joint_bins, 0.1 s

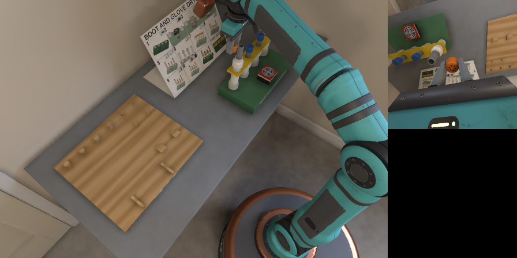R joints 10 0 88 0 92 -25, 643 -102 316, 0 1 -100, -26 96 1, 28. Base. Camera 156 432 989, 40 -30 -87, -60 -80 0

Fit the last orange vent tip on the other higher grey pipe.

132 130 126 128 128 124 41 128 128 128
